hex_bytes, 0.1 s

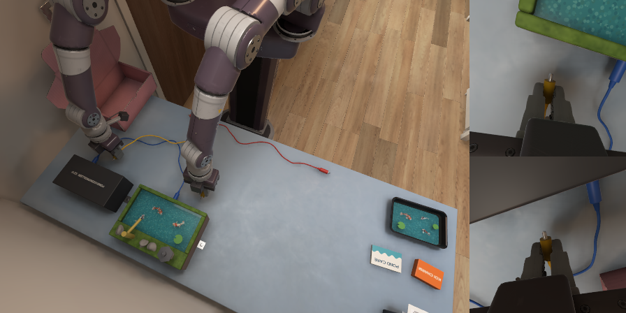R -412 766 366, -3 100 -5, -85 0 52, 12. L -99 764 231, -3 99 -14, -95 1 30, 13. Base. Camera 827, 0 91 42, 100 0 0

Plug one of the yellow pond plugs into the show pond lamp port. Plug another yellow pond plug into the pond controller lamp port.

84781083380C817786FF183683D8437F381E845FEA800800800
